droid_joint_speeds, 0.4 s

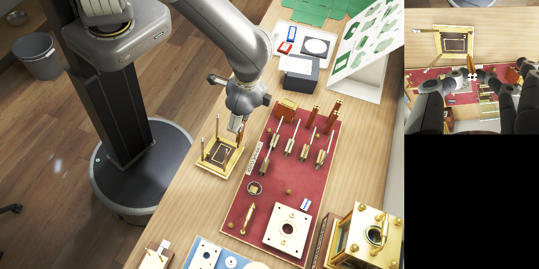R joints 38 36 50 117 -45 51 -85, 526 56 169, -3 9 -100, -21 97 9, 10, tips 0 -17 175, 30 96 176, 0 16 177, -30 103 173. Torso joints 872. Base. Camera 799 -410 885, -38 41 -83, 75 66 -1

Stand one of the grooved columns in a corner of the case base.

[-0.12, 0.14, -0.15, 0.01, -0.10, -0.18, 0.15, 1.00, 0.000, 0.000, 0.000, 0.000, 0.000, 0.000, 0.000, 0.000, 0.000, 0.000, 0.000, 0.000, 0.000, 0.000, 0.000, 0.000]
